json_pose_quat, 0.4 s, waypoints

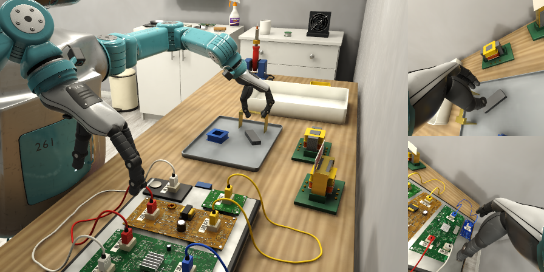R 489 -172 234, 0 0 -100, 100 0 0, 96, tips 15 -12 123, 21 106 124, 4 106 125. L 463 479 93, 0 0 -100, -78 -63 0, 33, tips 16 -24 123, 21 -71 125, 4 -74 124. Base. Camera 848 -512 516, -45 79 -43, 87 49 0
{"right": {"position": [0.489, -0.172, 0.234], "rotation": [0.001, -0.707, -0.707, 0.001], "gripper": 0.096, "thumb": [0.015, -0.012, 0.123], "index": [0.021, 0.106, 0.124], "middle": [0.004, 0.106, 0.125]}, "left": {"position": [0.463, 0.479, 0.093], "rotation": [0.000, -0.903, 0.430, 0.000], "gripper": 0.033, "thumb": [0.016, -0.024, 0.123], "index": [0.021, -0.071, 0.125], "middle": [0.004, -0.074, 0.124]}, "base": [0.000, 0.000, 0.000]}

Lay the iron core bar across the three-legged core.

{"right": {"position": [0.488, -0.172, 0.235], "rotation": [0.000, -0.707, -0.707, 0.000]}, "left": {"position": [0.458, 0.479, 0.089], "rotation": [-0.003, -0.904, 0.429, 0.001], "gripper": 0.041, "thumb": [0.015, -0.019, 0.124], "index": [0.021, -0.074, 0.124], "middle": [0.004, -0.075, 0.125]}}
